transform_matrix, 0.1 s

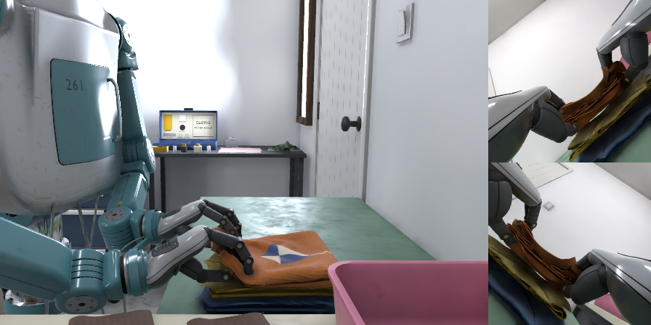R 474 -164 839, 79 34 -52, 47 20 86, 2, tips 16 42 122, 19 61 126, 4 59 125. L 431 -34 840, 86 7 -50, -50 -4 -86, 3, tips 15 -41 123, 18 -59 125, 3 -60 125. Base. Camera 597 -745 1097, -19 97 -15, 98 20 1
right matrix: -0.396 0.475 0.786 0.474 0.918 0.204 0.340 -0.164 0.001 0.856 -0.517 0.839; gripper: 0.002; thumb: 0.016 0.042 0.122; index: 0.019 0.061 0.126; middle: 0.004 0.059 0.125
left matrix: 0.079 -0.503 0.861 0.431 -0.997 -0.038 0.070 -0.034 -0.002 -0.863 -0.505 0.840; gripper: 0.003; thumb: 0.015 -0.041 0.123; index: 0.018 -0.059 0.125; middle: 0.003 -0.060 0.125
base: 0.000 0.000 0.000

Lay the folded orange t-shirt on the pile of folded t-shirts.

right matrix: -0.396 0.482 0.781 0.476 0.918 0.206 0.339 -0.164 0.003 0.852 -0.524 0.841; gripper: 0.010; thumb: 0.015 0.033 0.124; index: 0.021 0.061 0.125; middle: 0.004 0.061 0.125
left matrix: 0.080 -0.503 0.861 0.432 -0.997 -0.039 0.070 -0.034 -0.002 -0.863 -0.505 0.842; gripper: 0.010; thumb: 0.015 -0.033 0.125; index: 0.021 -0.061 0.125; middle: 0.004 -0.061 0.125
